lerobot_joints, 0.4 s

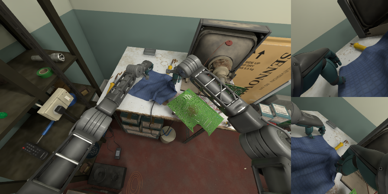R joints 77 23 -69 72 47 -74 46, 713 -106 837, -1 0 -100, 100 1 -1, 0, tips 14 40 124, 22 50 125, 4 48 125, -13 47 121. L joints 66 -2 -30 27 37 -29 -11, 851 66 777, 40 -15 -90, -85 32 -43, 40, tips 15 -19 124, 21 -74 125, 3 -75 126, -13 -75 121. Torso joints 166. Base. Head 8 55. Camera 231 10 1319, 57 8 -82, 14 -99 0
{"right_j1.pos": 76.5, "right_j2.pos": 22.7, "right_j3.pos": -69.1, "right_j4.pos": 71.8, "right_j5.pos": 47.0, "right_j6.pos": -74.4, "right_j7.pos": 46.0, "right_grip.pos": 0, "right_thumb_x.pos": 14.1, "right_thumb_y.pos": 39.8, "right_thumb_z.pos": 124.2, "right_index_x.pos": 21.6, "right_index_y.pos": 49.5, "right_index_z.pos": 125.4, "right_middle_x.pos": 3.8, "right_middle_y.pos": 48.1, "right_middle_z.pos": 125.0, "right_ring_x.pos": -12.5, "right_ring_y.pos": 46.7, "right_ring_z.pos": 121.2, "left_j1.pos": 66.2, "left_j2.pos": -2.0, "left_j3.pos": -30.3, "left_j4.pos": 27.5, "left_j5.pos": 36.8, "left_j6.pos": -28.8, "left_j7.pos": -11.4, "left_grip.pos": 42, "left_thumb_x.pos": 14.7, "left_thumb_y.pos": -19.0, "left_thumb_z.pos": 124.0, "left_index_x.pos": 21.3, "left_index_y.pos": -73.9, "left_index_z.pos": 125.1, "left_middle_x.pos": 3.4, "left_middle_y.pos": -74.9, "left_middle_z.pos": 125.8, "left_ring_x.pos": -12.7, "left_ring_y.pos": -74.6, "left_ring_z.pos": 121.4, "t1.pos": 165.5, "forward.pos": 0.0, "left.pos": 0.0, "turn_left.pos": 0.0, "pan.pos": 8.0, "tilt.pos": 55.0}

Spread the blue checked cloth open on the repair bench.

{"right_j1.pos": 76.4, "right_j2.pos": 22.7, "right_j3.pos": -69.1, "right_j4.pos": 71.9, "right_j5.pos": 46.9, "right_j6.pos": -74.4, "right_j7.pos": 46.1, "right_grip.pos": 0, "right_thumb_x.pos": 21.9, "right_thumb_y.pos": 83.0, "right_thumb_z.pos": 97.0, "right_index_x.pos": 17.5, "right_index_y.pos": 21.4, "right_index_z.pos": 109.5, "right_middle_x.pos": 5.5, "right_middle_y.pos": 34.6, "right_middle_z.pos": 117.0, "right_ring_x.pos": -12.5, "right_ring_y.pos": 46.5, "right_ring_z.pos": 121.1, "left_j1.pos": 64.6, "left_j2.pos": 0.0, "left_j3.pos": -33.3, "left_j4.pos": 31.7, "left_j5.pos": 35.7, "left_j6.pos": -30.4, "left_j7.pos": -7.0, "left_grip.pos": 42, "left_thumb_x.pos": 15.7, "left_thumb_y.pos": -18.7, "left_thumb_z.pos": 124.8, "left_index_x.pos": 21.3, "left_index_y.pos": -73.9, "left_index_z.pos": 125.1, "left_middle_x.pos": 3.3, "left_middle_y.pos": -75.2, "left_middle_z.pos": 125.8, "left_ring_x.pos": -12.7, "left_ring_y.pos": -74.6, "left_ring_z.pos": 121.4, "t1.pos": 166.5, "forward.pos": 0.0, "left.pos": -0.1, "turn_left.pos": 0.0, "pan.pos": 8.1, "tilt.pos": 55.0}
